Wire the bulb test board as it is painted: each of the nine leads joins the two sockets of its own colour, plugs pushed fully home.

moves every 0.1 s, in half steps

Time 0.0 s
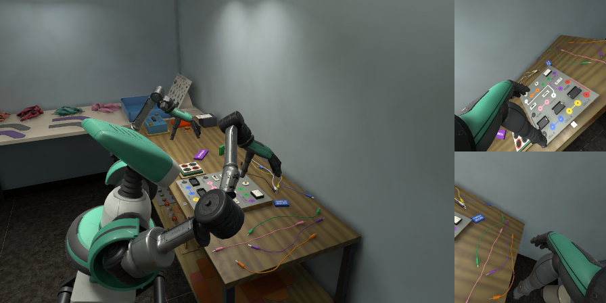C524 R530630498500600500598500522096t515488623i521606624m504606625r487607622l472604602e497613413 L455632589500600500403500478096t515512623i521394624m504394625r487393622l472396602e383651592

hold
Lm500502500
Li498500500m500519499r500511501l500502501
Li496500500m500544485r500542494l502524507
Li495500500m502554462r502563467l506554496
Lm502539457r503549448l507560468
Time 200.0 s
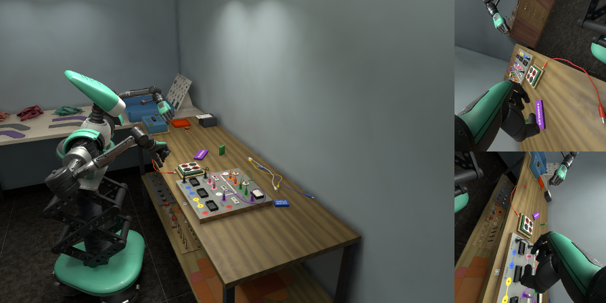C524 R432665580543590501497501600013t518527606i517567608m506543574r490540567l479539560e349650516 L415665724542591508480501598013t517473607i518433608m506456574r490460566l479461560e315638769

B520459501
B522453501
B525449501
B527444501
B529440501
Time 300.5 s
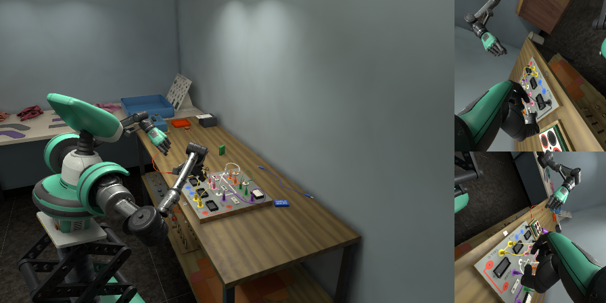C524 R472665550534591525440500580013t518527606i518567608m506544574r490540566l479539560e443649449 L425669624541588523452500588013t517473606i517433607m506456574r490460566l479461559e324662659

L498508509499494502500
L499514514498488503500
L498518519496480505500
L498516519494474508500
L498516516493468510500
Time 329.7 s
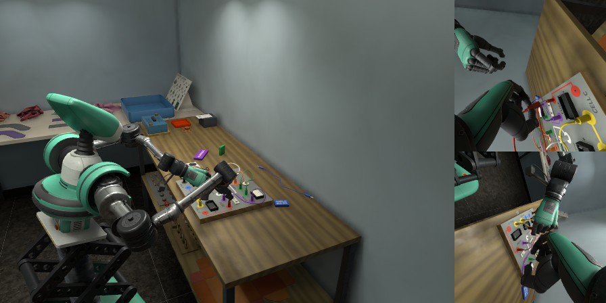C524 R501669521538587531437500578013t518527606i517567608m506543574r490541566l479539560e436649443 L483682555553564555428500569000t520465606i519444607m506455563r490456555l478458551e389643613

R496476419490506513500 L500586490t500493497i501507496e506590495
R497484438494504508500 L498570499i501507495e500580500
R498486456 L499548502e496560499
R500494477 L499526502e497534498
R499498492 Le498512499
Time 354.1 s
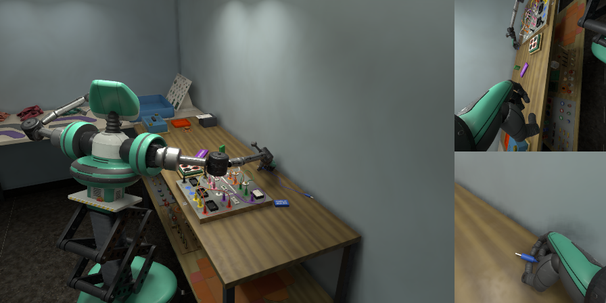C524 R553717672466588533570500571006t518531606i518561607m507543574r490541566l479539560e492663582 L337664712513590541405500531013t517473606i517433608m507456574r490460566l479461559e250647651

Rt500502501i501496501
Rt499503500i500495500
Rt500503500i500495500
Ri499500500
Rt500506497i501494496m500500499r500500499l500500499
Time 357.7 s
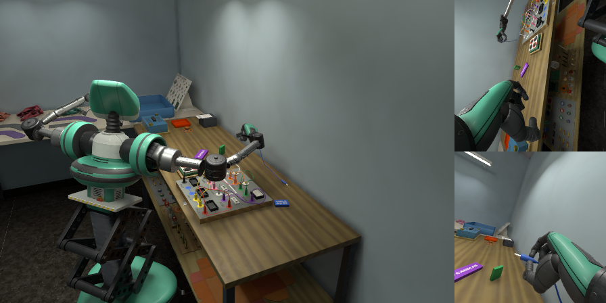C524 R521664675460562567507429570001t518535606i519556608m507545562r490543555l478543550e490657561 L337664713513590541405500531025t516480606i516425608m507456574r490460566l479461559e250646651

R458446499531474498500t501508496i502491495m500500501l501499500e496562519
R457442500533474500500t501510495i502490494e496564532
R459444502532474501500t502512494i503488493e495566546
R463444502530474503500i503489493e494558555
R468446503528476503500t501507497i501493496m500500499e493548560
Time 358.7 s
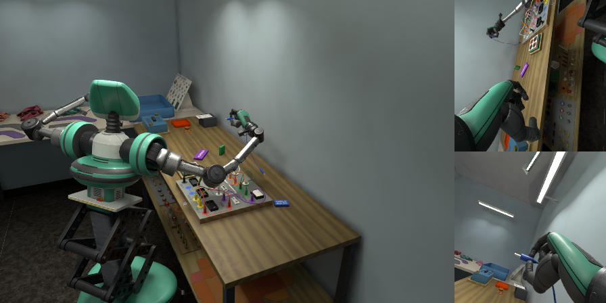C524 R507640676435533569492407536001t518535606i519556608m507545562r490543555l478542550e488679582 L337664712513590541405500531025t516480606i516425608m507456574r490460566l479461559e250646651

R497472500506496502500e500502523
R497472500e500500520
R497470500502498501500e500496517
R498468499e500494517
R498472499e501494516
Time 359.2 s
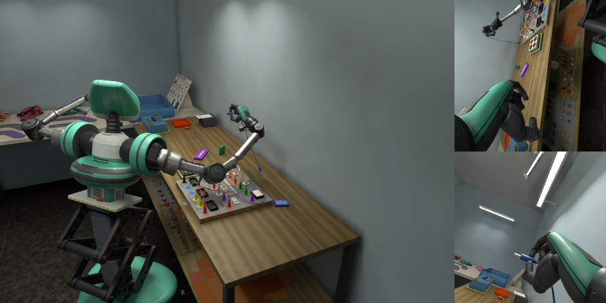C524 R506632676434530568492406533001t518535606i519556608m507545562r490543555l478542550e488678587 L337664712513590541405500531025t516480606i516425608m507456574r490460566l479461559e250647651

R498470499e501494516
R498470499e501494516
R500470500
R500470500
R500470500
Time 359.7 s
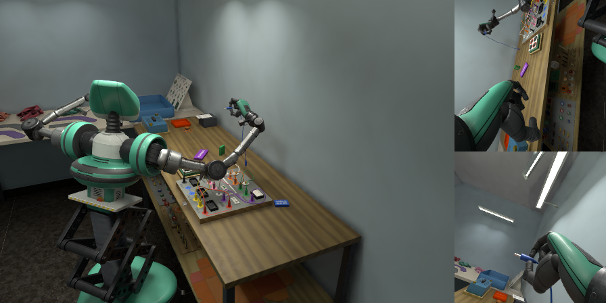C524 R506625676434530568492406534001t518535606i519556608m507545562r490543555l478542550e488676591 L337664713513590541405500531025t516480606i516425608m507456574r490460566l479461559e250647651

R500470500
R500470500
R501472498
R500466497
R498458499
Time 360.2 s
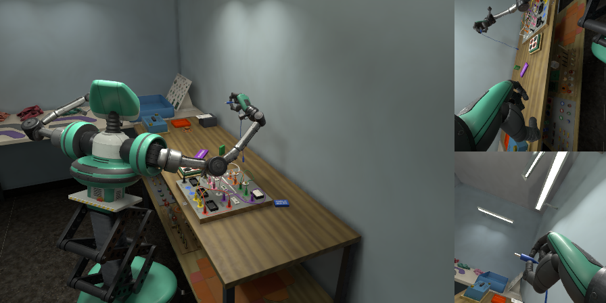C524 R506617676434531568492406534001t518535606i519556608m507545562r490543555l478542550e489672593 L337664713513590541405500531025t516480606i516425608m507456574r490460566l479461559e250647651

R500440500 L508500499
R500418500 L524498495
R494400501 L548498493504500498500
R488390503t501509495i502492495m500500501 L569498492507502498500
R478390509t501511494i502490494e497426530 L587498488512502497500
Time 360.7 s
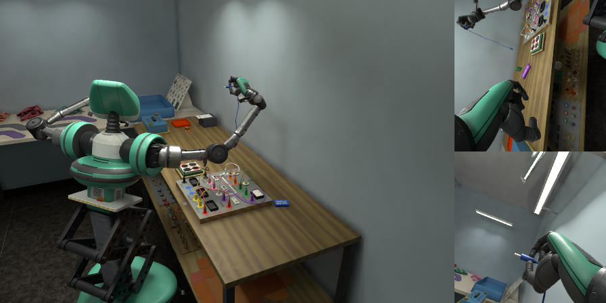C524 R504593677434531568491406534001t518535606i519556608m507545562r490543555l478542550e490658600 L349664711514589543405499532025t516480606i516425608m507456574r490460566l479461559e253648658

R469396514t502513493i503488493e494432528 L601496486518502493500
R460412517t502514492i503487491e491450526 L608494483522502491500
R453434520t502516491i503485490e491472518 L610494483522504491500
R446458522t502515492i503486491 L609494485522504491500
R440484527t501512494i502488493 L610496483522504491500
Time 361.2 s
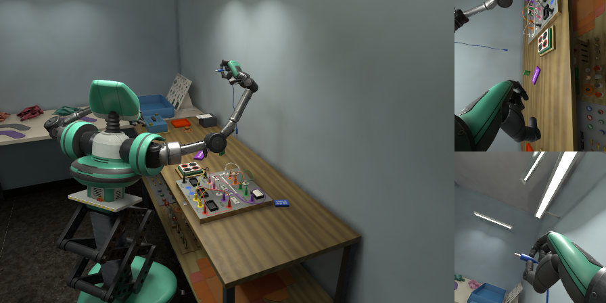C524 R493576682434531568491406534000t518535606i519556607m507545563r490543555l478542550e488647606 L376662708521579557406500534025t516480606i516425608m507456574r490460566l479461559e266653676

R429496531t501508496i501492495m500500499 L610496483522504491500
R418500536502500501500i500492496 L612496484522504491500e589508565
R408500539 L611496486522504491500e592502557
R402500541t501508496e496518512 L609494485522504491500
R400496543e493510512 L609494485522502491500
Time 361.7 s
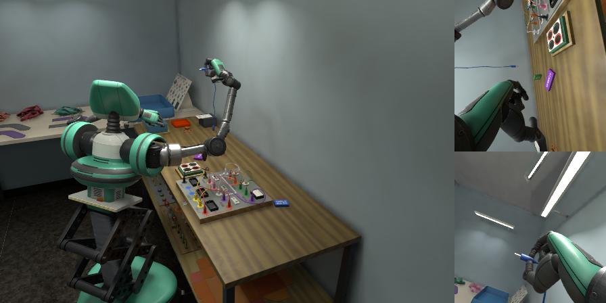C524 R473576691434530569492406534001t518535606i519556608m507545562r490543555l478542550e487653609 L402661704527568569407500537025t516480606i516425608m507456574r490460566l479461559e289655692

R404498541e492506517 L609494485522502491500
R412500537m500500501e491504518 L609498485522504491500
R422500534i502492495 L610498487522504491500
R431498528 L605496487522504491500
R442500524 L595496487518502493500
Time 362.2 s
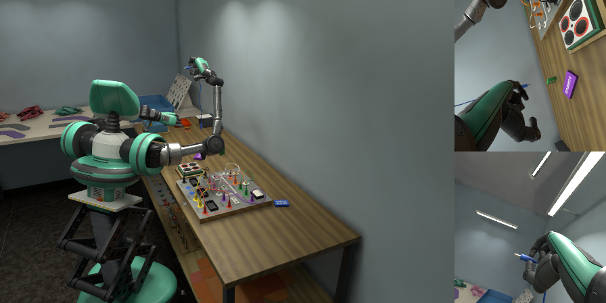C524 R451576700434530569492406533001t518535606i519556608m507545563r490543555l478542550e485654613 L431659700533552579408500539025t516480606i516425608m507456574r490460566l479461559e316656698

R450498520 L580496490512502494500
R456498519 L559498495
R462498514 L535500496
R472500511 L514498498
R482500507 L503500500
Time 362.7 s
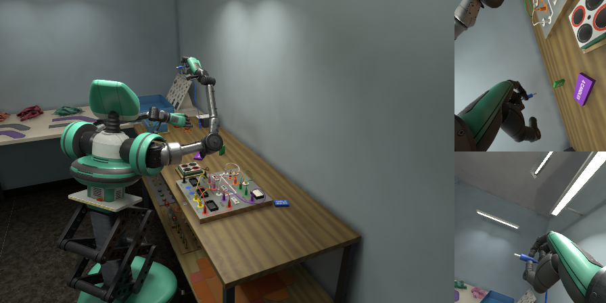C524 R440576705434530569492406533001t518535606i520556608m507545563r490543555l478542550e483653617 L444659698535547581408500540025t516480606i516425608m507456574r490460566l479461559e329656697

hold
R498498499
hold
hold
hold
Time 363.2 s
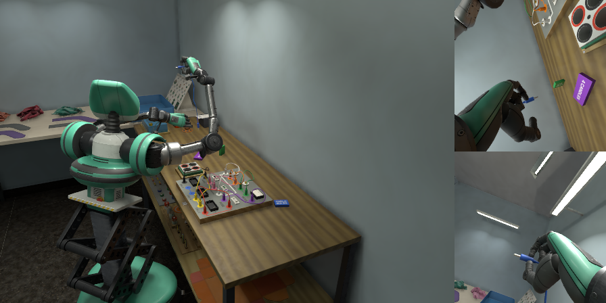C524 R440576705434530569492406533001t518535606i520556608m507545563r490543555l478542550e483653617 L444659698535547581408500540025t516480606i516425608m507456574r490460566l479461559e328656697

hold
L497498500
hold
hold
hold
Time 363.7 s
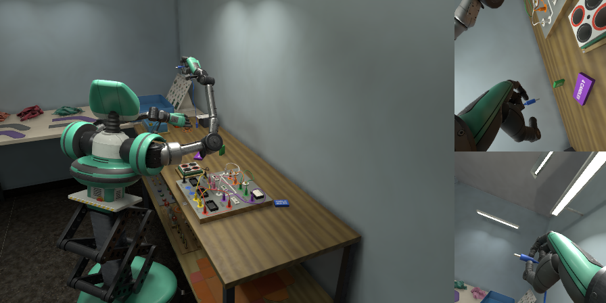C524 R440576705434530569492406533001t518535606i520556608m507545563r490543555l478542550e483653617 L444659699535547581408500540025t516480606i516425608m507456574r490460566l479461559e328656697

hold
hold
hold
hold
hold
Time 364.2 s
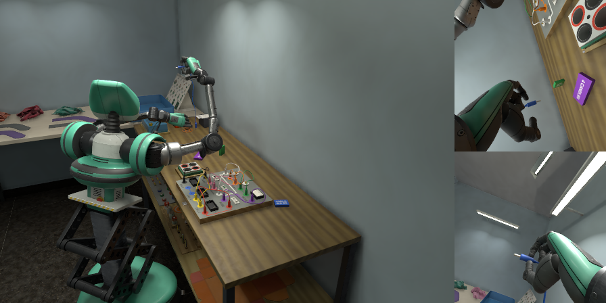C524 R440576705434530569492406533001t518535606i520556608m507545563r490543555l478542550e483653617 L444659699535547581408500540025t516480606i516425608m507456574r490460566l479461559e328656697

L500500500
hold
hold
hold
Rt502508497
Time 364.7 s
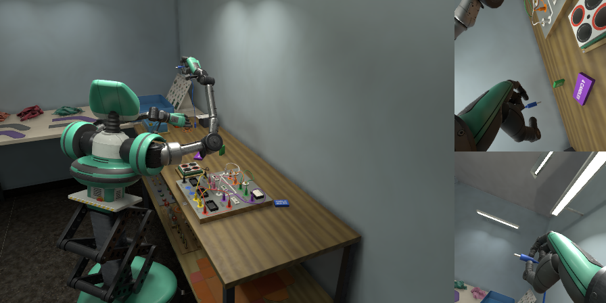C524 R440576705434530569492406533001t518535606i520556608m507545563r490543555l478542550e483653617 L444659699535547581408500540025t516480606i516425608m507456574r490460566l479461559e328656697

hold
hold
hold
hold
hold
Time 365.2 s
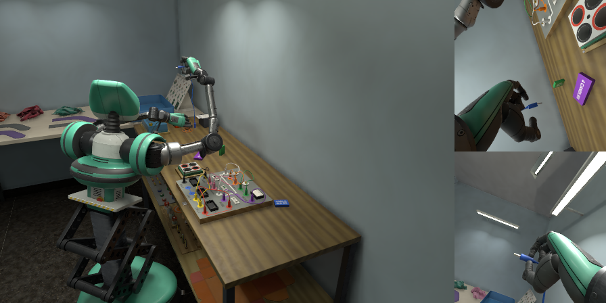C524 R440576705434530569492406533001t518535606i520556608m507545563r490543555l478542550e483653617 L444659699535547581408500540025t516480606i516425608m507456574r490460566l479461559e328656697

hold
hold
hold
hold
hold
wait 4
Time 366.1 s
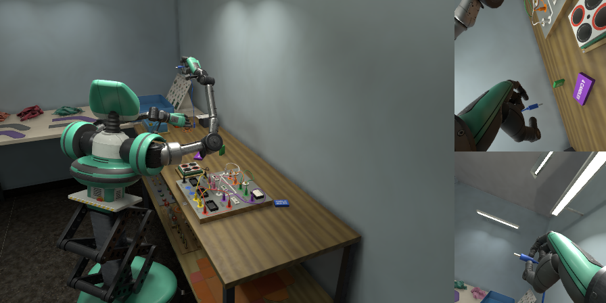C524 R440576705434530569492406533001t518535606i520556608m507545563r490543555l478542550e483653617 L444659699535547581408500540025t516480606i516425608m507456574r490460566l479461559e328656697

hold
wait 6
L513500510t501496500i501505500
L530502520
L545504534503500500500i501505500
L550504543504500498500i500504500
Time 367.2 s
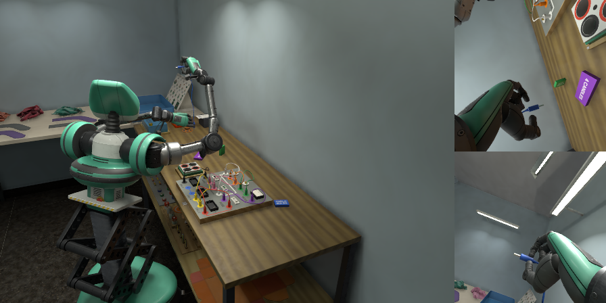C524 R440576705434530569492406533001t518535606i520556608m507545563r490543555l478542550e483653617 L449659703535547581408500540019t517477606i517430608m507456574r490460566l479461559e332656696

L542502544t500498500i500503500
L528500539t500497500
L513498522t500499500
Lt500499499i501504499m500500499r500500499
Lt500499500i500501500m500501500r500499500
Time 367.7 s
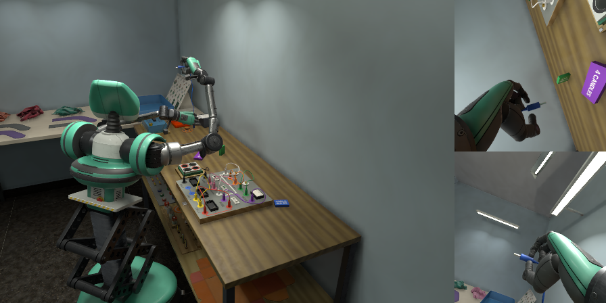C524 R440576705434530569492406533001t518535606i520556608m507545563r490543555l478542550e483653617 L456660710535546582408500540014t517474606i517434608m507456574r490460566l479461559e336656695

Li500502499
Li499498500m500500501r500500501
Lt500498500i500502500
Lt500495500i500504501
hold
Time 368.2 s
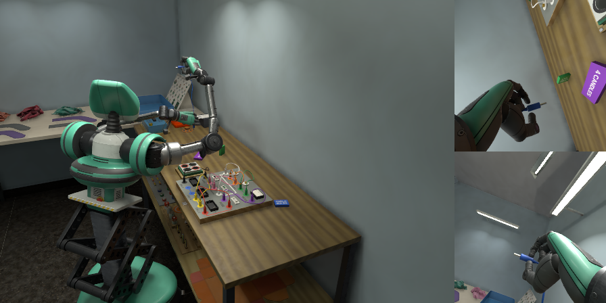C524 R440576705434530569492406533001t518535606i520556608m507545563r490543555l478542550e483653617 L456660710535545582408500540010t517471606i518436608m507456575r490460566l479461559e336656696

Lt501496500i501505500
Li501505500
Lt500498500i501505500
Lt500498500i501505500
Lt500499499i500503498m500500499r500500499
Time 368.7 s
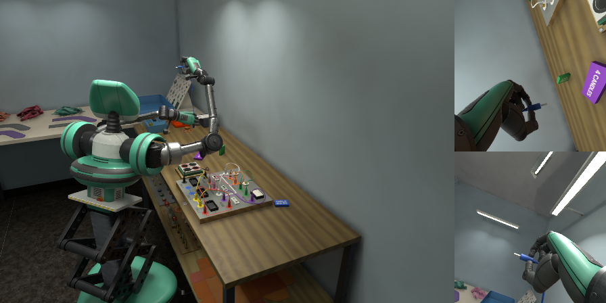C524 R440576705434530569492406533001t518535606i520556608m507545563r490543555l478542550e483653617 L456660710535546582408500540002t518467607i519443609m507456575r490460566l479461559e336656696

Lt501491495i501509494m500500497r500500497l500500498
Lt502484491i503514490
Rt502508496i500493496 Lt502483490i503515490m500500497r500500497l501500497
Lt502482490i503516490m500500497r500500497
Lm500500497r500500497l501499498
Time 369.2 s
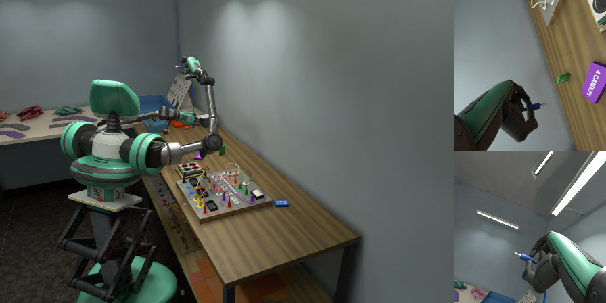C524 R440576705434530569492406533001t519534606i519556608m507545563r490543555l478542550e483653617 L456660710535546582408500540000t518465605i519445607m507456570r490460562l479461556e336656696

Lm500500497r500500497l500499498
Li503517490m500500497r500500497l500500498
Lm500500497l500500498
Lm500500497r500499497l500499498 B496502493
B489505481
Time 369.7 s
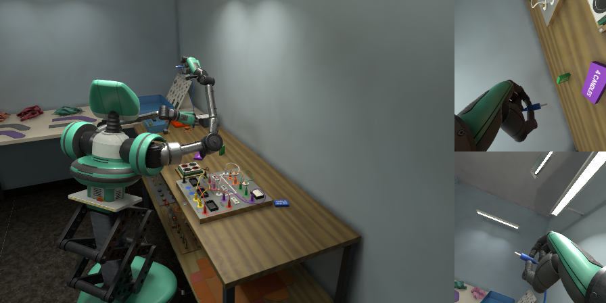C524 R440576705434530569492406533001t519534606i519556608m507545563r490543555l478542550e483653616 L456660710536546582408500540000t517465606i519445607m507456565r490460558l479460553e336656695

Lm500499498l500499499 B481509467
B474513455
Lm500499498r499499499l500499499 B467517444
L497496498 B462520434
B458522427
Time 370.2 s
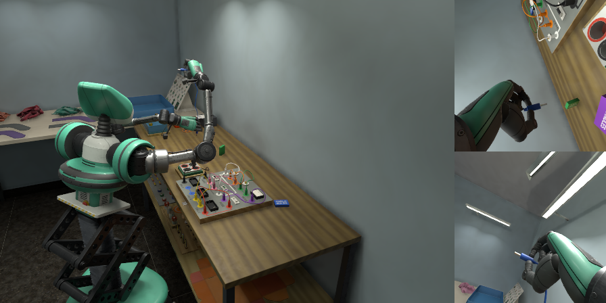C524 R447576680447530579498406534001t519534606i519556608m507545563r490543555l478542550e474653586 L464660682549546574417500555000t517465606i519445607m507455563r490458556l478458551e343656688

Lr500498499 B456524422
B455525420
B455525420
B457523424
B460521430
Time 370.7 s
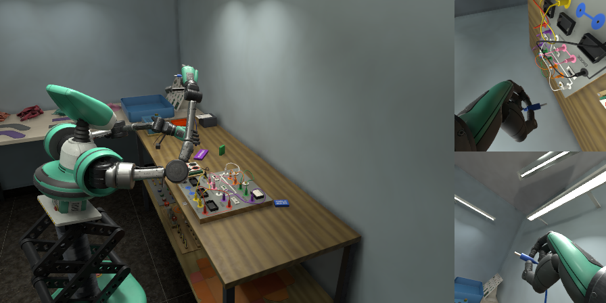C524 R448576637471530591507406533001t519534606i519556608m507545563r490543555l478542550e449653540 L465659635568545558435500576000t517465606i519445607m507455562r490457556l478458551e351656674

B465518438
B470515448
B477512460
B485508473
B493503487
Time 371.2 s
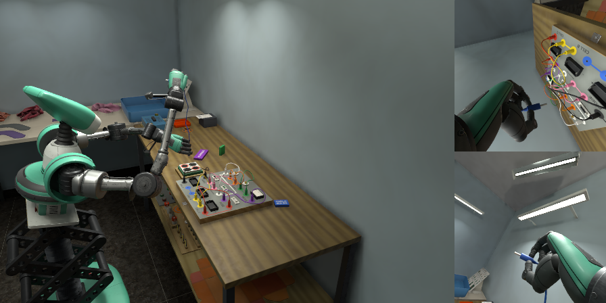C524 R443576612487530594513406532001t519534606i519556608m507545563r490543555l478542550e427653516 L459659606577545546449500586000t517465606i519445607m507455562r490457556l478458551e354656665

hold
hold
hold
hold
hold
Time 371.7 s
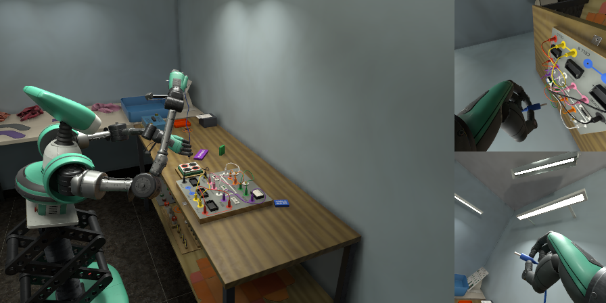C524 R444576611487530594513406532001t519534606i519556608m507545563r490543555l478542550e427653515 L460660606577546545450500586000t517465606i519445607m507455562r490457556l478458551e355656665

hold
Rt500508496
hold
hold
hold
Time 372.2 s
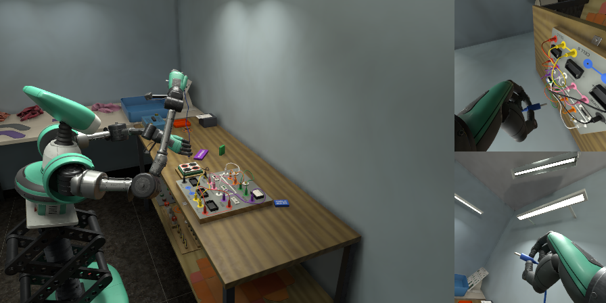C524 R444576611487530595513406532001t519535606i519556608m507545563r490543555l478542550e427653515 L460659606577546545450500586000t517465606i519445607m507455562r490457556l478458551e355656665

R500514497497502500500 L497504500
R500532493493504500500 L496510499
R504554485486506499500 L496514499499496502500
R506570479478508499500t500509495i502492495 L496516499499494502500
R508582473472512497500t500511494i502490494 L494516498499492502500
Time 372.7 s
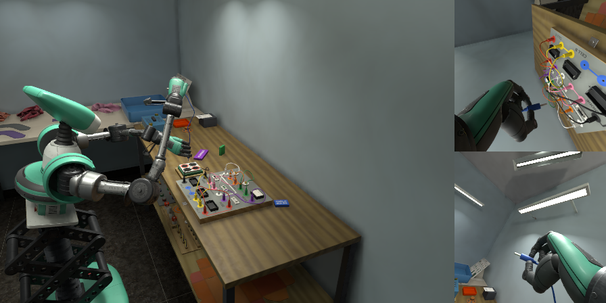C524 R444586609491539592514409539001t519535606i519556608m507545563r490543555l478542550e425656508 L459662606575546546448500585000t517465606i519445607m507455562r490457556l478458551e355658665

R508588469468514493500t501513493i503488493 L491518498498492503500
R507586468464514491500t502514492i503487492e481496438 L491520498496490505500
R508580469464512488500t502516491i503485491e481492446 L493524500496488505500
R511576468464510485500t502518489i504484489e482492454 L493526500498486506500
R513574470465510484500 L494528501498484506500
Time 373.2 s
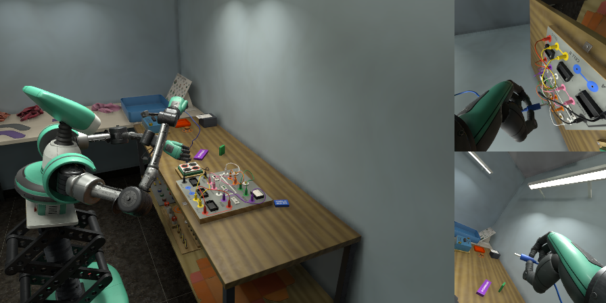C524 R448609600506564577513423563000t518535606i519556608m507545563r490543555l478542550e421657493 L457668606569550552440500580000t517465606i519445607m507455562r490457556l478458551e355660663

R513572470466508482500 L494530501496484505500
R514568471466506482500 L494530501495484504500
R514564471466506479500 L494530501495484506500
R516564472468506476500 L497530500495484506500
R516564472471504476500t502516491i503485490 L500532500496484505500
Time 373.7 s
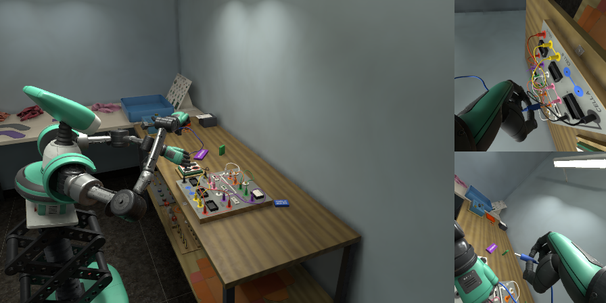C524 R452628592524581554505443582000t518535606i519556608m507545563r490543555l478542550e417656486 L455676607558556559429500570000t517465606i519445607m507455562r490457556l478458551e357664660

R518562473471502476500t501511494i502489493m500500499l500501500 L500532500495484504500
R518560473470500473500t501508496i502492495 L502530501495484504500
R519558474472498471500t501507496i499492495 L502530501495484504500
R516558475474498471500t502508496 L502530501494486505500
R518556473474496471500m500500501l500499500 L502530501494486505500
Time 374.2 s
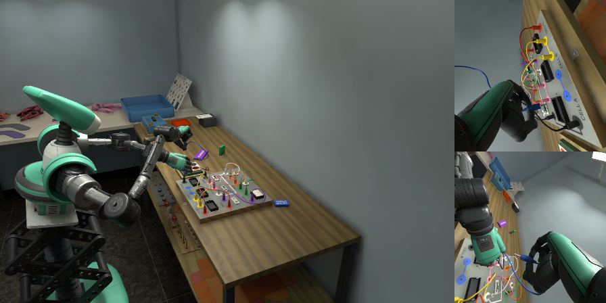C524 R458644584544583534494465593001t518535606i519556608m507545562r490543555l478543550e413657480 L456685607547561564420500560000t517465606i519445607m507455562r490457556l478458551e359667655

R516556475476496469500e479494472 L503528502495486504500
R518554476477494470500 L503530502496488502500t503481489i504518488
R518554476478492469500 L504530501497492500500e502506491
R520552477480492470500 L504530501
R517546478482492471500 L503524502
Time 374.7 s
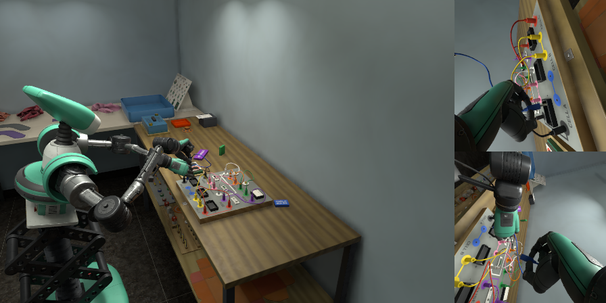C524 R464658577564574521482487598001t518535606i519556608m507545563r490543555l478542550e407655473 L456692608541564565415500553000t517465606i519445607m507455562r490457556l478458551e360670653

R513542482485492474500 L503524502
R511532486488492479500 L503516502
R507522490492494487500 L502512501
R505510494 L500506500
R501504498500500497500
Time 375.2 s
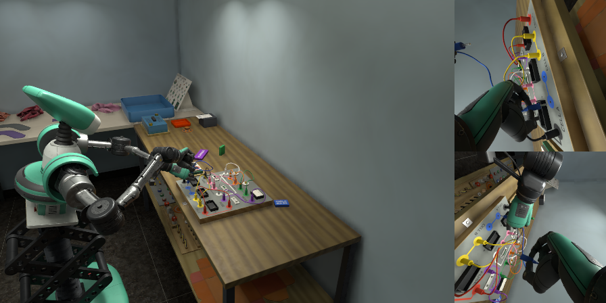C524 R466665574574565519475500597001t518535606i519556608m507545563r490543555l478542550e404655469 L457697608541564565415500553000t517465606i519445607m507455562r490457556l478458551e360672652

hold
hold
hold
hold
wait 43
L501504498
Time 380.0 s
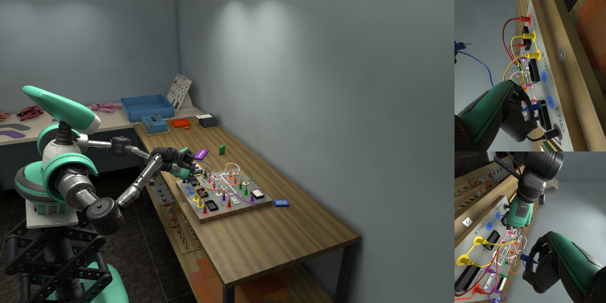C524 R467665574574564519476500597001t518535606i519556608m507545563r490543555l478542550e404655469 L457697608541564565415500553000t517465606i519445607m507455562r490457556l478458551e360672652

L502508497
L502510497
L501510498
L498510499
L498508499
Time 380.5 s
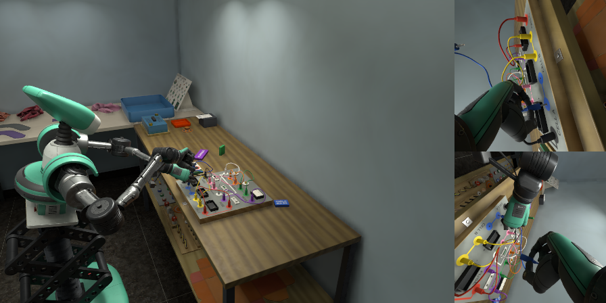C524 R467665574574564519476500597001t518535606i519556608m507545563r490543555l478542550e404655469 L457700607541564565415500553000t517465606i519445607m507455562r490457556l478458551e360673652

L498506499
hold
hold
hold
hold
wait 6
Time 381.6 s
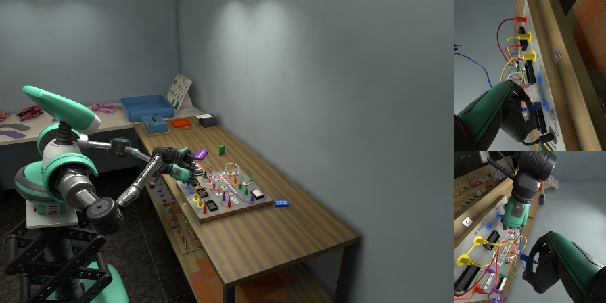C524 R467665573574564519476500597001t518535606i519556608m507545563r490543555l478542550e404655469 L457700607541564565415500553000t517465606i519445607m507455562r490457556l478458551e360673652

L496500499
L492500497
L491502496
L489504494
L492508497
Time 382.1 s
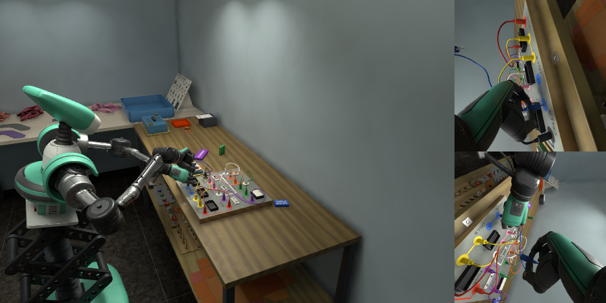C524 R467665574574564519476500597001t518535606i519556608m507545563r490543555l478542550e404655469 L456701606541564565415501553000t517465606i519445608m507455562r490457556l478458551e359674652

L495512496
L496516499
L494520501500500503500
L493524502
L493526502
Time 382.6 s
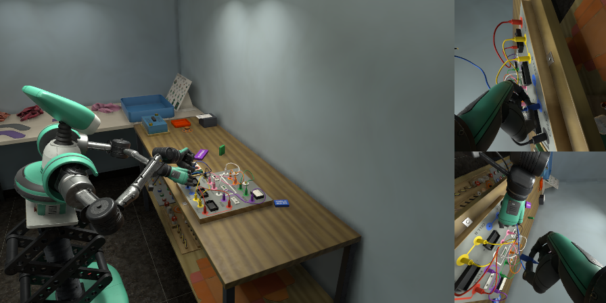C524 R467665573574564519476500597001t518535606i519556608m507545563r490543555l478542550e404655469 L456703606541563565415501553000t517465606i519445608m507455562r490457556l478458551e359675652

L493528502
L495530504
L495528504
R502500501
hold
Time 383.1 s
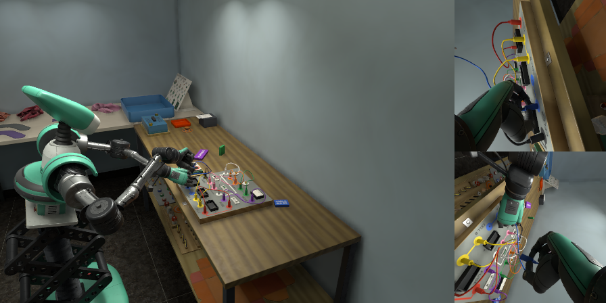C524 R466665573574564519476500597001t518535606i519556608m507545563r490543555l478542550e404655469 L455704606541564565415501553000t515464604i518444608m507455562r490457556l478458551e358676652

hold
hold
hold
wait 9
Rt500508496
hold
